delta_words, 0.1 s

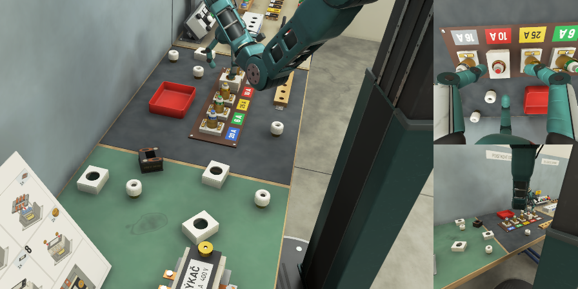R 86 657 1216, 0 100 0, -72 0 -70, 77, tips 0 -47 152, 40 23 153, -40 23 152. Base. Camera 749, 5 62 78, 100 -8 0

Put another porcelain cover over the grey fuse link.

R left 27 up 14 near 39 ccw 7 open 1t500500500i500500500m499500500 B500500500
